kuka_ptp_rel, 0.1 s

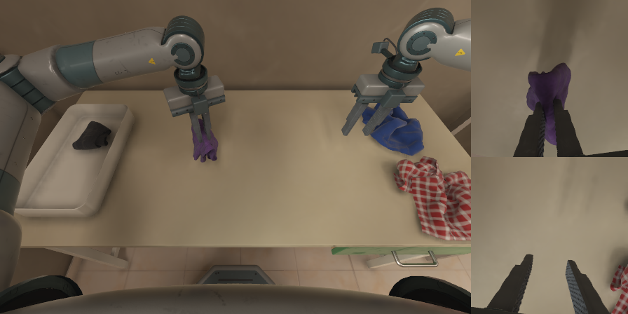R joints 98 62 -97 116 -87 88 -126, 529 -349 984, 0 0 -100, 0 -100 0, 50. L joints 82 30 -78 117 -93 100 -70, 514 91 976, 0 -1 -100, 41 -91 1, 13. Torso joints 711. Base. Head 0 55. Camera 128 -2 1425, 57 0 -82, 0 -100 0

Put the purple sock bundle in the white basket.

L: PTP_REL {A1 1.23, A2 2.40, A3 -0.92, A4 0.47, A5 0.91, A6 -0.86, A7 1.78}
L: GRIP(7.3)
